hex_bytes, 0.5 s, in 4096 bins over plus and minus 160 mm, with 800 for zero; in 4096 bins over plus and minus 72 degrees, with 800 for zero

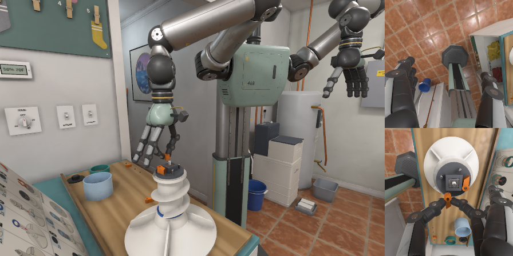R -83 178 509, 0 100 1, -64 0 -77, 6, tips 0 -14 144, 23 81 144, 0 10 146, -23 84 143. L 531 13 652, 0 100 0, -96 0 -29, 126, tips 0 76 145, 23 -74 147, 0 -74 147, -23 -74 147. Base. Camera 425, 0 20 98, 100 1 0

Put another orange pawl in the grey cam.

7F381381C8017FF807FFF800800800800800800800800800800800800801805800800800800000800800800800800800800800800800800800800800800
